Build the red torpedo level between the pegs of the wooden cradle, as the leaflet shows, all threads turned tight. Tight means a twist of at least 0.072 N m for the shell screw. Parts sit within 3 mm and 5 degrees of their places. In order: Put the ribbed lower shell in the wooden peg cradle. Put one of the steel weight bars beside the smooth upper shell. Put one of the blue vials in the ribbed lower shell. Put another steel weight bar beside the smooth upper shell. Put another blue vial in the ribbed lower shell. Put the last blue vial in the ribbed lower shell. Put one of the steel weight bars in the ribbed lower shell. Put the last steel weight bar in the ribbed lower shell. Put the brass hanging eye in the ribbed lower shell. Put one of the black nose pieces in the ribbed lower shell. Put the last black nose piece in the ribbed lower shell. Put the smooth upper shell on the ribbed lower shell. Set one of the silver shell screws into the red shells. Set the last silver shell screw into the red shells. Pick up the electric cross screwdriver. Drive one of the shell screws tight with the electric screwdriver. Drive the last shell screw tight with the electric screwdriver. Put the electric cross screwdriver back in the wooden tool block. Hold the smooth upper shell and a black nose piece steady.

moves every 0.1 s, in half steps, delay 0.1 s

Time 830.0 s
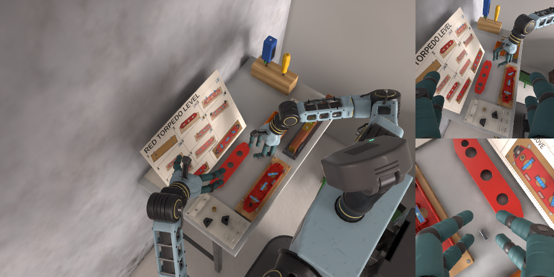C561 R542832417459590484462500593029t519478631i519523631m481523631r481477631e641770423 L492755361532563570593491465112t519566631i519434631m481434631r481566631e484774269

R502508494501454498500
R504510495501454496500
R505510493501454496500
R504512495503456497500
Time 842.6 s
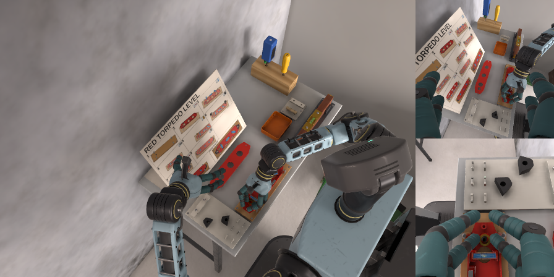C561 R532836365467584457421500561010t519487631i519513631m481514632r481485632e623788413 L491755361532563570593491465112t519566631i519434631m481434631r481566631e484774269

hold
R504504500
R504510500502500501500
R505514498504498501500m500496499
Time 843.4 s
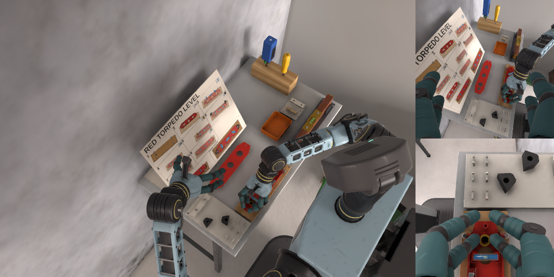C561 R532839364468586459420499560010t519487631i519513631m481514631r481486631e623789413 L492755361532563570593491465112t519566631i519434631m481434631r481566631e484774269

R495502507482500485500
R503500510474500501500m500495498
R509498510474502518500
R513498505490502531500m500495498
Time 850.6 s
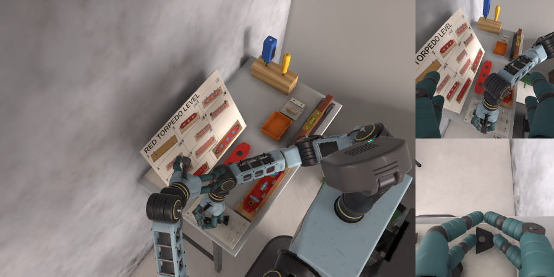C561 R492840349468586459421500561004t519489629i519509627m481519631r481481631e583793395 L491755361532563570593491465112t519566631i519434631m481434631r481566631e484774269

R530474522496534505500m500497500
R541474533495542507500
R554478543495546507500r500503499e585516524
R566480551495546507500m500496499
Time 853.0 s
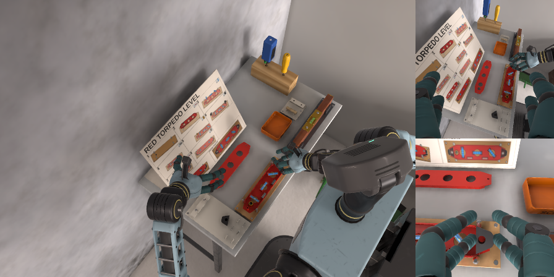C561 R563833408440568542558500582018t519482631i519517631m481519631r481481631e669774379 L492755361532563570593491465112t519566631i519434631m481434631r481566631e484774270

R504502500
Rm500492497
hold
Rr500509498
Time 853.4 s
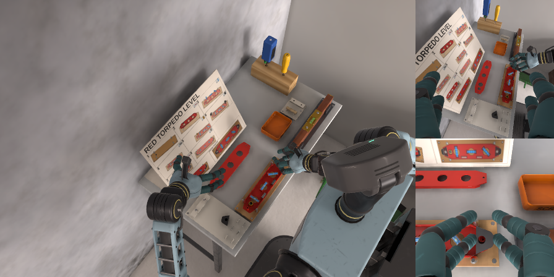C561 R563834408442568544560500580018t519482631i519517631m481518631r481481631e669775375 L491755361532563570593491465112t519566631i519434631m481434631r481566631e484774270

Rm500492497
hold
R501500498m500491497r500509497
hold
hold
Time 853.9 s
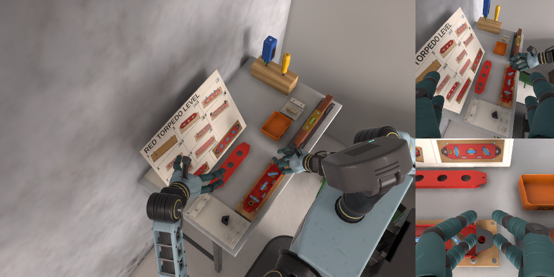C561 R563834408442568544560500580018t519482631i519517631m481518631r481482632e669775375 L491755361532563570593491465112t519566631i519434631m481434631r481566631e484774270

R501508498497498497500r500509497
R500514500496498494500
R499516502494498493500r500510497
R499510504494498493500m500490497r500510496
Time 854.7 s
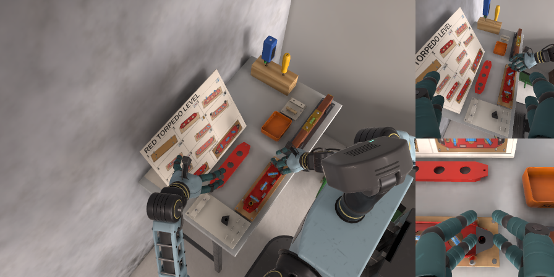C561 R563837408446575539559500581018t519482631i519517631m481519631r481482631e667777381 L492755361532563570593491465112t519566631i519434631m481434631r481566631e484774270

R495500502486500482500m500489497
R497500503486500482500
R497500501487500484500
R500500500490500487500
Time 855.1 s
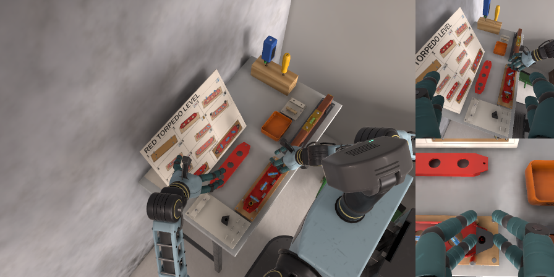C561 R562838409454583533559500581018t519482631i519517631m481518631r481482631e663779388 L492755361532563570593491465112t519566631i519434631m481434631r481566631e484774270

hold
R501500498r500511497
Rm500488497
hold
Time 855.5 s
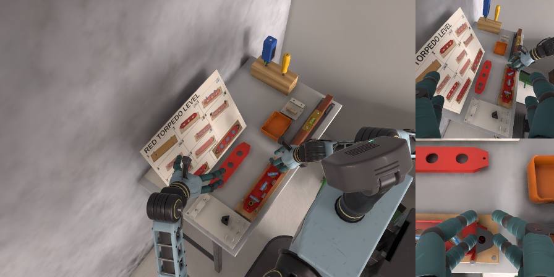C561 R562838409458586530559500581018t519482631i519517631m481518631r481482631e661780391 L492755361532563570593491465112t519566631i519434631m481434631r481566631e484774270

Rr500511496
Rm500488496
hold
Rt500498500i500502500m500490496r500510496
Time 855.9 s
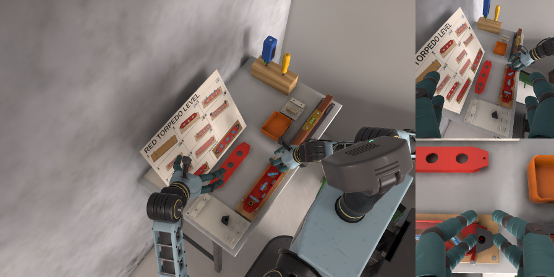C561 R562838409458586530559500581018t519482631i519517631m481518632r481482631e661780391 L492755361532563570593491465112t519566631i519434631m481434631r481566631e484774270

R501504498
R501510498t500499500r500509496
R503512499m500490496
R503512499
R501508498r500509497
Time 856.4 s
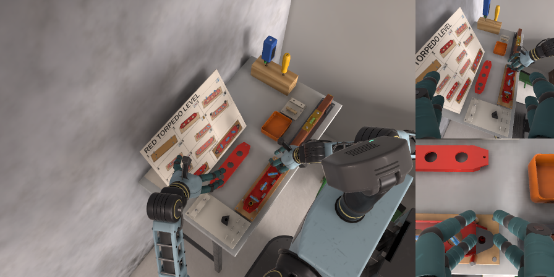C561 R562839409458585530559500581022t519481631i519519631m481518631r481482631e661781390 L492755361532563570593491465112t519566631i519434631m481434631r481566631e484774270

R501504498m500491496
hold
hold
Rt500499500i500501500m500493497r500508498
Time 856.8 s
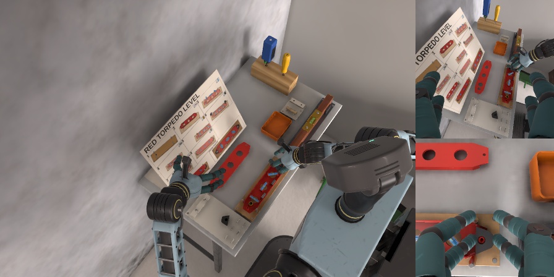C561 R562840409458585530559500581022t519481631i519519631m481518631r481481631e660781390 L492755361532563570593491465112t519566631i519434631m481434631r481566631e484774270

Rt500495500i500505500m500498498r500503498
Rm500499498r500502498
Rm500499498r500501498
Rm500500499r500500499
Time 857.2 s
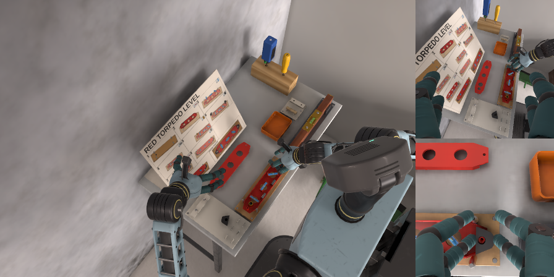C561 R562840409458586530559500581029t519477631i519522631m481519630r481481630e660781390 L492755361532563570593491465112t519566631i519434631m481434631r481566631e484774270

hold
Rm500501500r500499500
Rm500502501r500498501
Rm500502501r500498501
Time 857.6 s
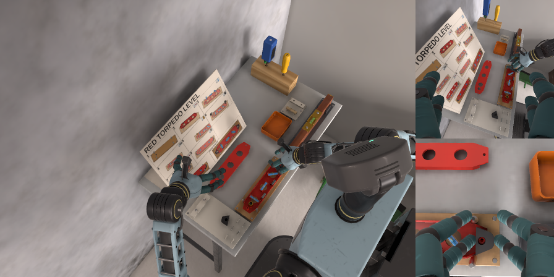C561 R562840409458586530559500581032t519476631i519524631m481520629r481480630e660781390 L492755361532563570593491465112t519566631i519434631m481434631r481566631e484774270

Rm500503502r500497501
Rr500497501
R501496498t500497500i500503500m500505501r500495501
R501490498
R496482494499498497500t500498500m500503500e494498515
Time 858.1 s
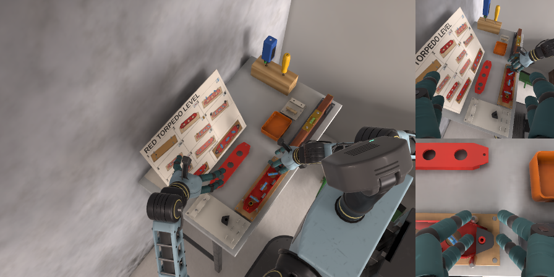C561 R562840409458586530559500581034t519475631i519525631m481524631r481476631e660781390 L492755361532563570593491465112t519566631i519434631m481434631r481566631e484774270

R488470487496494494500
R467464470493488491500
R442466445492484488500
R418474423491480486500
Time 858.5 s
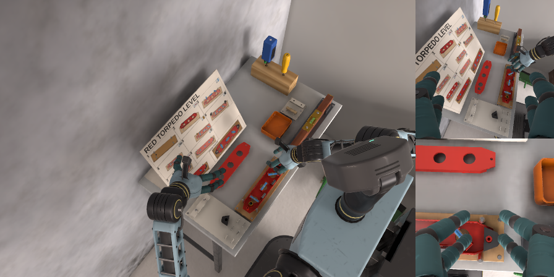C561 R559835406460588527556500583037t519473631i519527631m481527631r481474631e658782392 L492755361532563570593492465112t519566631i519434631m481434631r481566631e484774269

R405480407491480486500
R401484401491480486500e362582479
R400488399492482486500e358568473
R400492399494482487500e358552468
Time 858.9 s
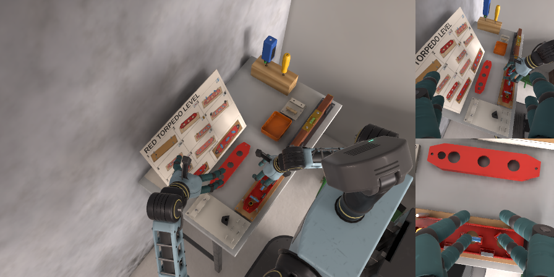C561 R543833391465592518547500588037t519473631i519527631m481527631r481474631e640795390 L491755361532563570593491465112t519566631i519434631m481434631r481566631e484774270

R399494401494484489500e359538460
R399498401494484489500e363524455
R400502399492484488500e366512452
R402506400492482486500
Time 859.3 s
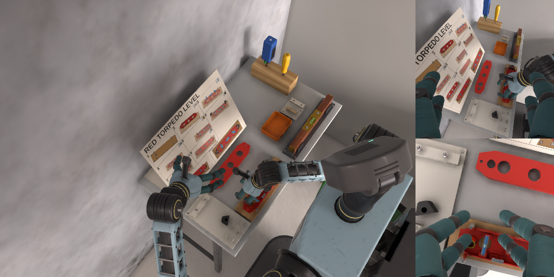C561 R526832374471595513538499592037t519473631i519527631m481527631r481474631e616803384 L491755361532563570593491465112t519566631i519434631m481434631r481566631e484774270

R403510402493480484500
R413514415493480484500
R432518433492482486500
R457518455494486489500
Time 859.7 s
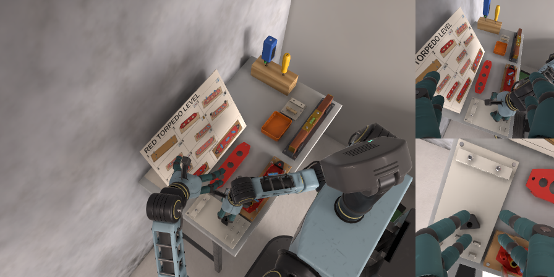C561 R510834358480598507528499596037t519473631i519527631m481527631r481474631e595802376 L491755361532563570593491465112t519566631i519434631m481434631r481566631e484774269

R481512478
hold
hold
hold
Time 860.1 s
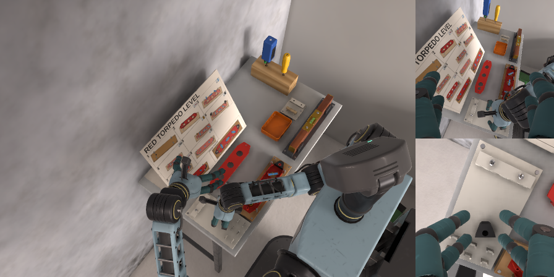C561 R506836354484599504523500597037t519473631i519527631m481527631r481474631e587800372 L491755361532563570593491465112t519566631i519434631m481434631r481566631e484774269

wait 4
R504500501
hold
hold
hold
R504514501
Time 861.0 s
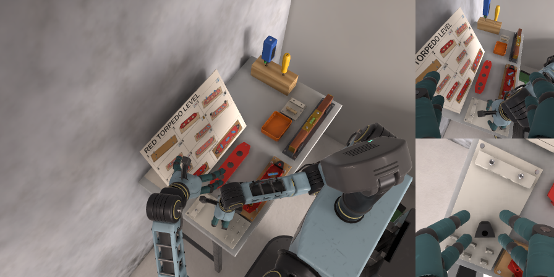C561 R506836354483599504523500597037t519473631i519527631m481527631r481474631e588800372 L491755361532563570593491465112t519566631i519434631m481434631r481566631e484774269

R504526501502498501500
R504532501
R502530501
R503524499
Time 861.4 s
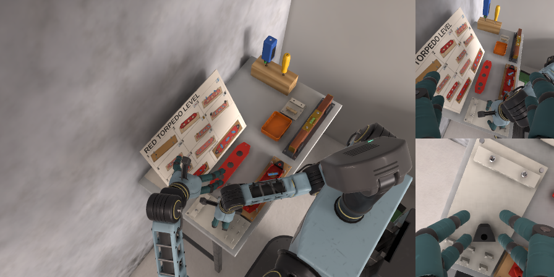C561 R507840354483599504522499597037t519473631i519527631m481527631r481474631e588800372 L491755361532563570593491465112t519566631i519434631m481434631r481566631e484774269

R503518499499500502500
R503510499
R502504501
hold
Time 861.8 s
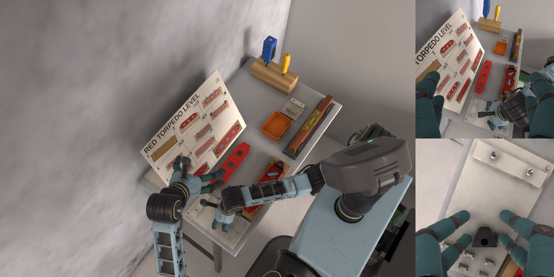C561 R507843354483598504522500597037t519473631i519527631m481527631r481474631e589801372 L491755361532563570593491465112t519566631i519434631m481434631r481566631e484774269

hold
Rt500505500i500494500m500495500r500505500
hold
Rt500505500m500495500r500505500
R503500499t500501499i500497499r500503499
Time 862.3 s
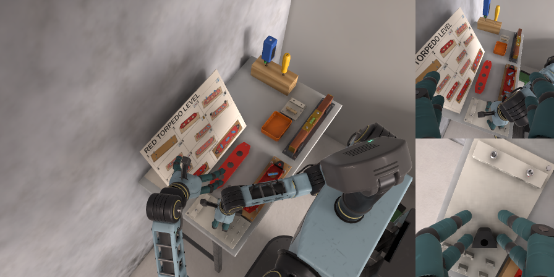C561 R507843354483598504522500597030t519477631i519523631m481524631r481477631e589801372 L491755361532563570593491465112t519566631i519434631m481434631r481566631e484774269

Rt500506498i500491497m500492497r500509497
R503498499t500510497i500485495m500485495r500516495
R503488499t500512496i500481493m500480493r500520493e495498507
R502478501499498502500
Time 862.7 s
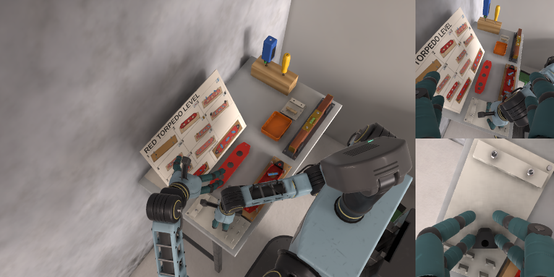C561 R507844354483598504522500597016t519483629i519515629m481521630r481480630e589801372 L491755361532563570593491465112t519566631i519434631m481434631r481566631e484774269

R506470500501488503500t500493503i500510504m500499501r500499501
R508468501502478505500
R516468502502466507500
R522468504500458511500
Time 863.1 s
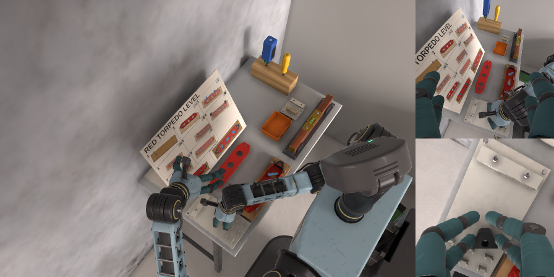C561 R507839354481598504517500599013t519483630i519512629m481521631r481479631e589801374 L491755361532563570593491465112t519566631i519434631m481434631r481566631e484774269

R529472507500454511500
R535476509499452513500r500502500
R541480512498452512500i500501500m500497500
R542484512498452512500m500497499
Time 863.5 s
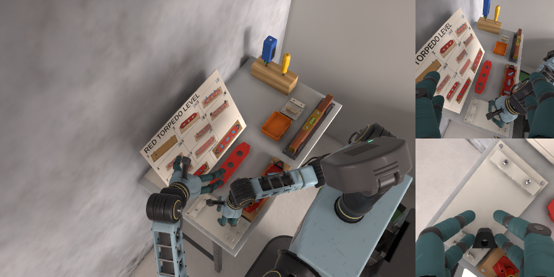C561 R511835355475597498492500600022t519480631i519519631m481521632r481479632e595802380 L491755361532563570593491465112t519566631i519434631m481434631r481566631e484774269

R545488516496452509500r500503499
R547492516496452509500m500497499e549492556
R547494516496452509500m500497499e550488558
R545498516494452510500r500504499
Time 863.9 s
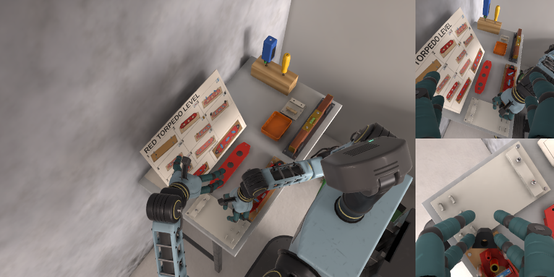C561 R518832357470595489465500593023t519480631i519520631m481521632r481479632e603801388 L491755361532563570593491465112t519566631i519434631m481434631r481566631e484774269

R544502515494452510500
R540506513492452510500
R536508512493454508500
R531510510493456508500r500504498
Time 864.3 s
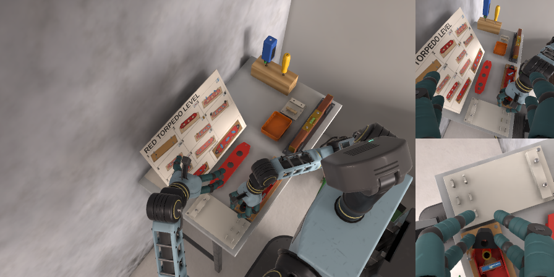C561 R525832359469592477440500580023t519480631i519520631m481521631r481479632e612799397 L491755361532563570593491465112t519566631i519434631m481434631r481566631e484774269

R523512507493460506500m500496499r500505498
R515514506493468506500
R509510504
Rm500496498
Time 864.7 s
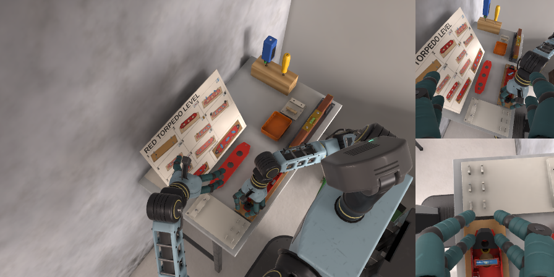C561 R529834361472590467423500564023t519480631i519520631m481521631r481480631e616796402 L491755361532563570593491465112t519566631i519434631m481434631r481566631e484774269

R504502500500498500500
R503500499m500495498
Rr500505499
hold
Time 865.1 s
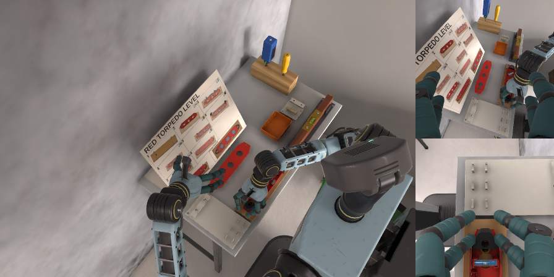C561 R529835361473590465420500561023t519480631i519520631m481521631r481480631e617796403 L491755361532563570593491465112t519566631i519434631m481434631r481566631e484774269

hold
hold
R501498498
Rm500494499
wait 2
R501506498503498499500
R499514497505498498500r500506499
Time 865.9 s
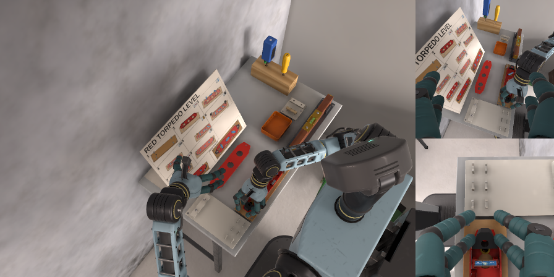C561 R529835361473590465420500561023t519480631i519520631m481520631r481480631e616796403 L491755361532563570593491465112t519566631i519434631m481434631r481566631e484774269

R498516495506498496500
R498512495506500496500m500494499
R498506495506500496500
R498504495508500495500r500506498
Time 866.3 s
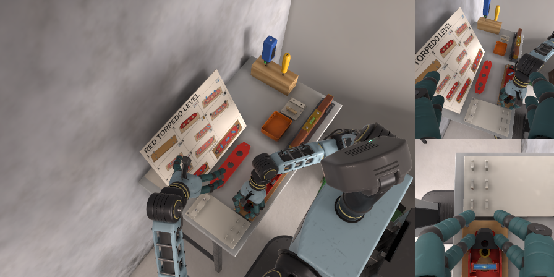C561 R529837360475591468420500560023t519480631i519520631m481520631r481480631e615796402 L491755361532563570593491465112t519566631i519434631m481434631r481566631e484774269

R498502495510500491500
R498502493513500490500
R498502495515500489500r500506498
R498502495515500489500m500493498
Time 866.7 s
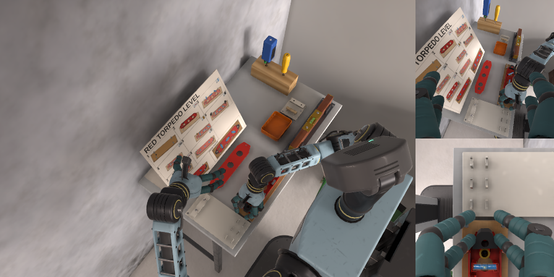C561 R528838359480594473420500560023t519480631i519520631m481520632r481480631e611797401 L491755361532563570593491465112t519566631i519434631m481434631r481566631e484774269

R500502496516500487500
R500502496515500489500
R501504496514500491500
R501502498511500494500
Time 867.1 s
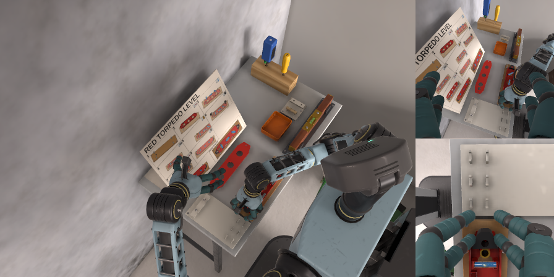C561 R528839359487597482420500560023t519480631i519520631m481520632r481480631e605797399 L491755361532563570593491465112t519566631i519434631m481434631r481566631e484774269

Rm500493497
R502500501503500497500r500507498
R502500501
hold
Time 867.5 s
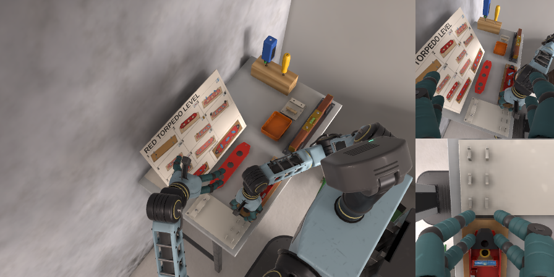C561 R528839359489598486420500560023t519480631i519520631m481520631r481480631e603798398 L491755361532563570593491465112t519566631i519434631m481434631r481566631e484774269

Rm500493498
hold
R503502499t500498500i500502500m500495498r500505498
R503506499
R503510499m500495499
R502514501
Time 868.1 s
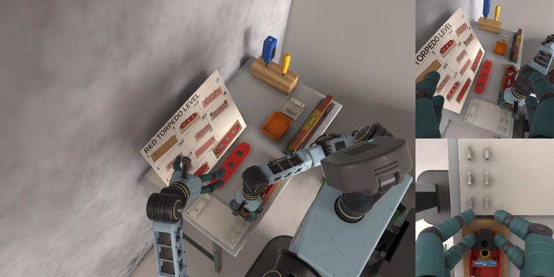C561 R528840359489598486420500560026t519479631i519521631m481520630r481480631e602798398 L491755361532563570593491465112t519566631i519434631m481434631r481566631e484774269

R502512501m500496499
Rr500504499
hold
hold
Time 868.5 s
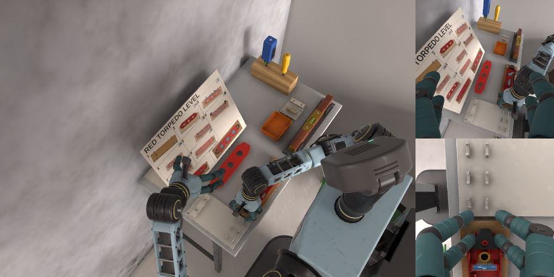C561 R528842359489598486420500560027t519478631i519522631m481521631r481480631e603798398 L491755361532563570593491465112t519566631i519434631m481434631r481566631e484774269

Rm500496499
Rr500503499
Rt500496500i500505500m500501500r500498500
Rm500502500r500497500
Ri500504500m500503500r500497500
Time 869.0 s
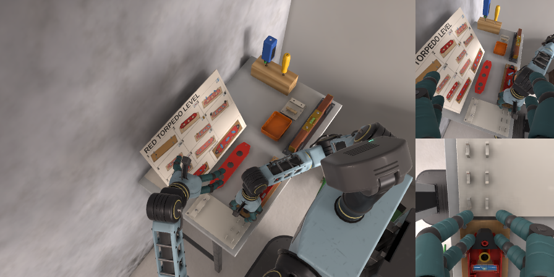C561 R528842359489598486420500560031t519477631i519523631m481521631r481478631e603798398 L491755361532563570593491465112t519566631i519434631m481434631r481566631e484774269

Rm500504500r500497500
Rt500499500r500497500
Rm500503500
hold
hold
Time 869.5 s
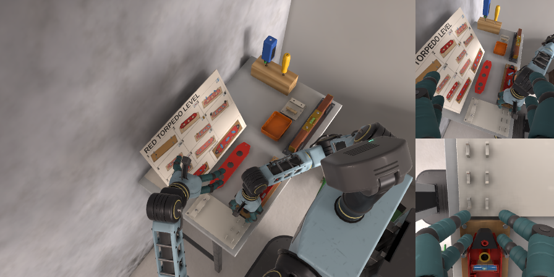C561 R528842359489598486420500560036t519474631i519526631m481526631r481474631e603798398 L491755361532563570593491465112t519566631i519434631m481434631r481566631e484774269

R503494499t500494500i500506500m500506500r500494500
R502486501t500487500i500513500m500514500r500486500
R499470508i500513500m500513500
R495458524503500497500t500492500
R488454558506500496500
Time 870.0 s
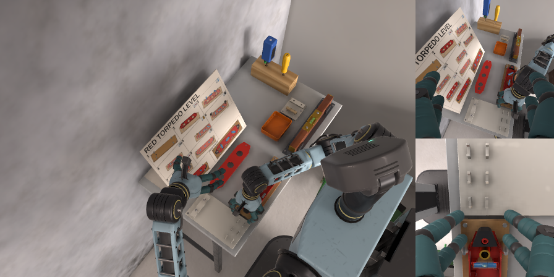C561 R528840359489598486420500560055t519464631i519535632m481535631r481465631e603798398 L491755361532563570593491465112t519566631i519434631m481434631r481566631e484774269

R479458593509500493500
R475470619509500493500
R473482631509500493500
R473494635509500493500
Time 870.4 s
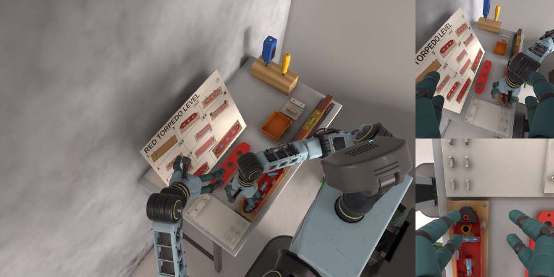C561 R525833372493599490420500560062t519461631i519539631m481539631r481461631e599794403 L491755361532563570593491465112t519566631i519434631m481434631r481566631e484774269

R471504635511502494500
R472516633511502494500
R474528623511502494500
R480538595508500495500
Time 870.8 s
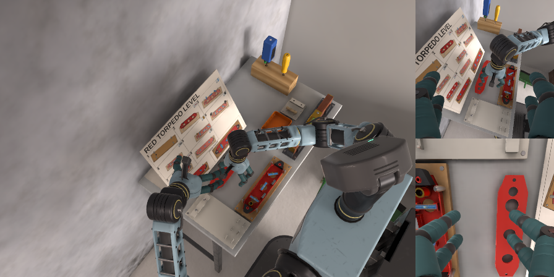C561 R520833395497600495420501560062t519461631i519539631m481539631r481461631e596789410 L491755361532563570593491465112t519566631i519434631m481434631r481566631e484774269

R487540566508500497500
R495530535
R499516513504500500500
hold
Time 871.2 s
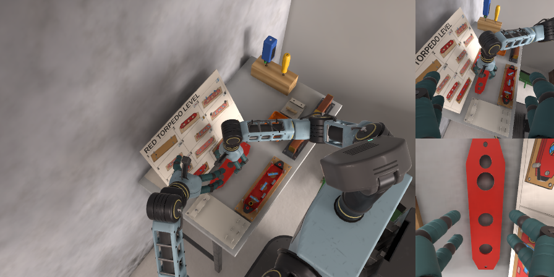C561 R517839408500600499420501561062t519461631i519539631m481539631r481461631e593787412 L491755361532563570593491465112t519566631i519434631m481434631r481566631e484774269

hold
hold
R503512497
R503522497
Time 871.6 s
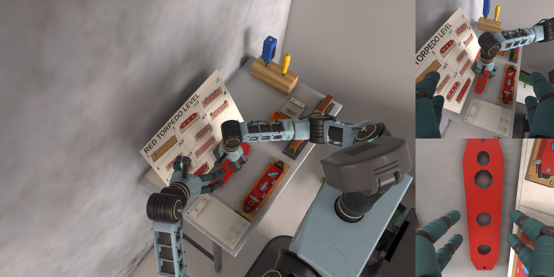C561 R517840409500600500420500561062t519461631i519539631m481539631r481461631e593787412 L491755361532563570593491465112t519566631i519434631m481434631r481566631e484774269

R503528497
R503526499
R503522499
R502518501
